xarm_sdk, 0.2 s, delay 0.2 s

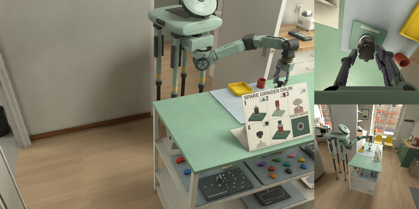R 749 210 1044, 0 0 -100, -100 -6 0, 51. Base. Camera 1624 -1267 1891, -70 45 -55, 54 84 0
arm.set_servo_cartesian([749.4, 209.7, 1043.6, -179.8, -0.1, -86.8])
arm.set_gripper_position(361)
base.move(0.0, 0.0, 0.0)

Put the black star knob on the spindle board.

arm.set_servo_cartesian([749.4, 209.7, 1043.0, -179.7, 0.0, -138.0])
base.move(0.1, 0.0, 0.0)
